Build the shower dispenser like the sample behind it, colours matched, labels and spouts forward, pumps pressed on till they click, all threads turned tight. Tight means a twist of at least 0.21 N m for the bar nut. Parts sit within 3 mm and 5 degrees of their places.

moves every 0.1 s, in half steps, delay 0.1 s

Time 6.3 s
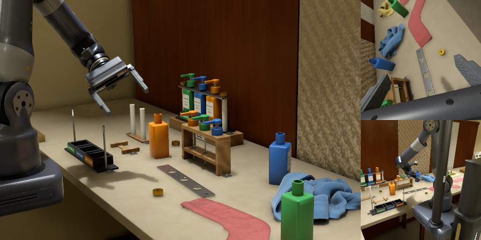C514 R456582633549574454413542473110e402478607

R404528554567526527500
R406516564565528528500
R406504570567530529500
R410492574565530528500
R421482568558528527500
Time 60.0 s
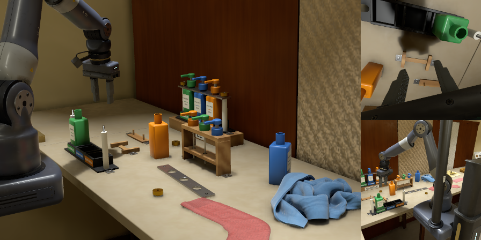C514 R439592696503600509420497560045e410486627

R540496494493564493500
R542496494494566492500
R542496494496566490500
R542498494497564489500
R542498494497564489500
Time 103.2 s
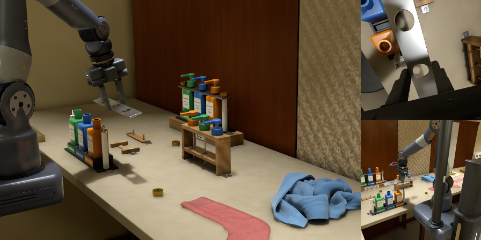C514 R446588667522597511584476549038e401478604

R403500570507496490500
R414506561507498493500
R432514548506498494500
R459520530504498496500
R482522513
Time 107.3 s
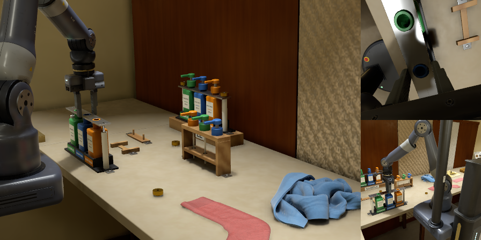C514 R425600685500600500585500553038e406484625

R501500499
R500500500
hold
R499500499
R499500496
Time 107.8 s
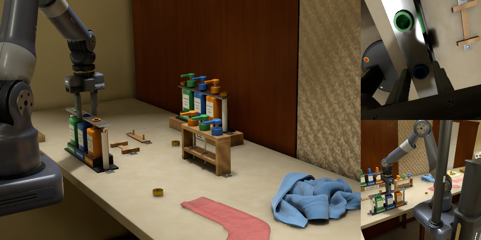C514 R425601685500600500585500553038e406485626

hold
R501498496
R503500497
R501500499
R500502500
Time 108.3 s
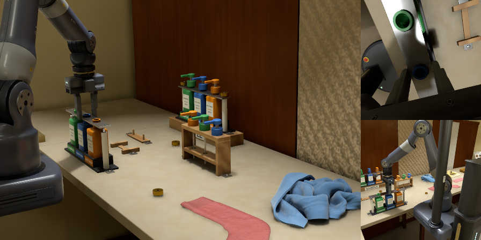C514 R425601685500600500585500553038e406485626

R499504499
R500508497
R500508497
R501508499
R500506497
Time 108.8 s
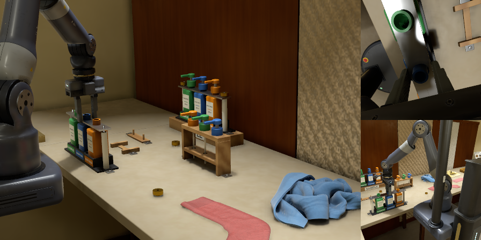C514 R425604685500600500585500553038e407486628

R500504497
R500502497
hold
R500500497
hold
hold
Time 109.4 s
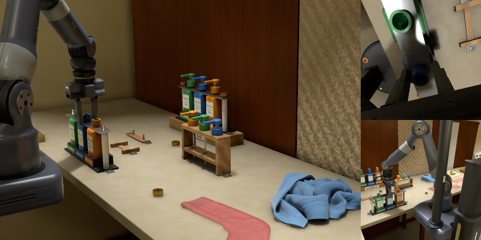C514 R425605685500600500585500553038e407486629

R501500499500500500515
hold
hold
hold
R500490497
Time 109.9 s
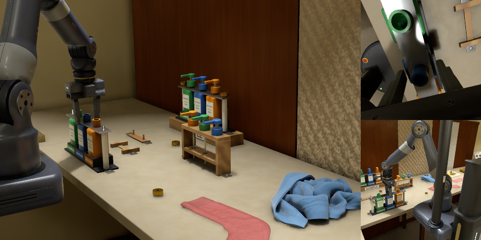C514 R425605685500600500585500553053e407486629

R500472497
R501458499500498500500
R507450501500494500500
R521458507500482500500
R538474515500470500500
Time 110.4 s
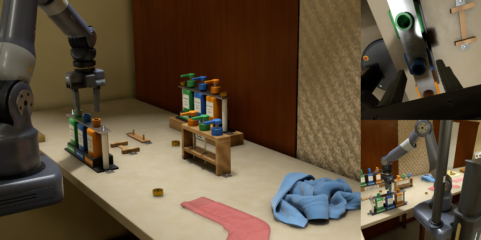C514 R427595686500600500581500558053e406484624

R555494524500456500497
R568506531500444500500
R577512534500436500500
R581512535500434500500
R579510534500434500500
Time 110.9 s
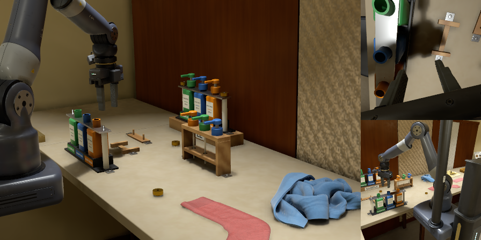C514 R445597694500600499542501591050e415490632

R579506534501434499500
R579506534501434499497
R579508534501434499500
R579518534501434499500
R578530535500436500500
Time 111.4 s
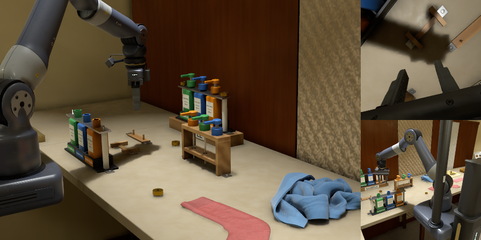C514 R467600704500600500482500598047e427500641

R578544535500434500500
R578556535501434499500
R574560531501438499500
R568558528501444499500
R552546524501454499500
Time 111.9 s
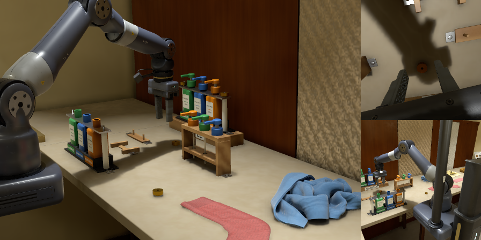C514 R487614713500600499431500573047e441520652

R535530515501468499500
R518514507501484499500
R507506501
R501500499500498500500
hold
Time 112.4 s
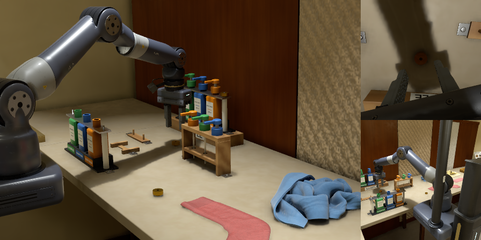C514 R493619716500600499421500561047e445528654

hold
R499516499501494499500
R499534499501486499500
R500550497500484500500
R500552497500488500500
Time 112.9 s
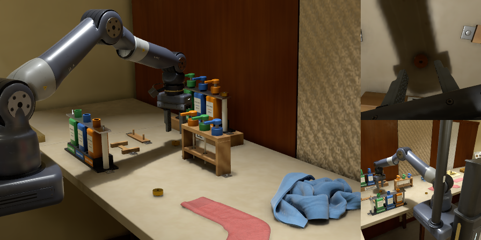C514 R493626716500600500416500554047e446531655

R499548496
R499534499
R499518499
hold
hold
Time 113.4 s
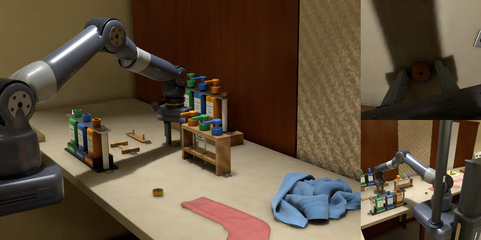C514 R493634716500600500415500552047e447535657

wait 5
R497498497500500500460
R497498497500500500460
R500496497500500500460
hold
hold
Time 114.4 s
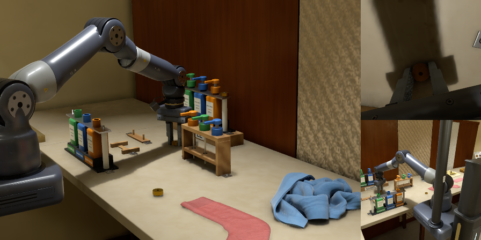C514 R492634716500600499415501552026e447535657

hold
R499490499
R499472499
R490456499500496500500
R475446497500490500500
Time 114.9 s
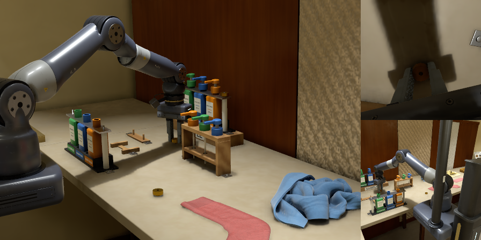C514 R491627716500600499414501550026e446532656

R449446495500480500500
R419446493500470500500
R400452493500462500500
R391454494500458500500
R387456492499458501500
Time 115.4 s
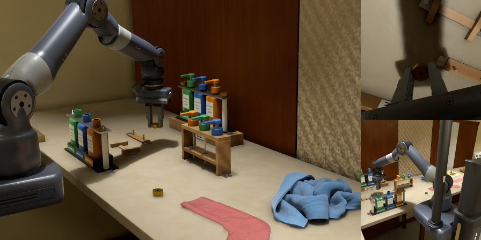C514 R470616715501600500403501524026e432514652

R385456494499458501500
R385456494501458501500
R384456492501456501500
R385456494499456501500
R385458494499458501500
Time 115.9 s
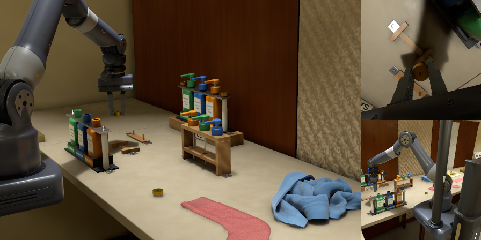C514 R439604714501600500401501484026e415500647

R385458494500458500500
R391460494500458500500
R402468493499462501500
R418480495499470501500
R446496497501480501500
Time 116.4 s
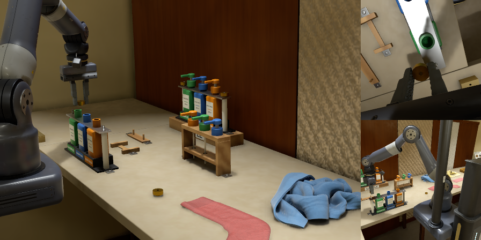C514 R412596712501600499413500451026e401493641

R476512499501490501500
R491516497
hold
R501500499500500500500
hold
